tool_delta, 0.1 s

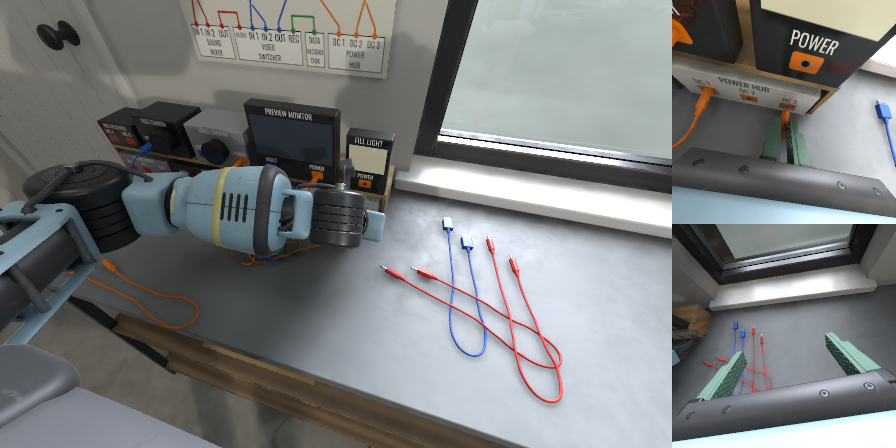R 431 166 154, 10 71 70, 99 1 -15, 110. L 46 398 392, 21 71 67, 95 0 -30, 9. Base. Head 17 46. Camera 430, 0 72 70, 100 0 0

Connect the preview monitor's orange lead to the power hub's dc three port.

R500500500 L504500504500500500491 B500500500
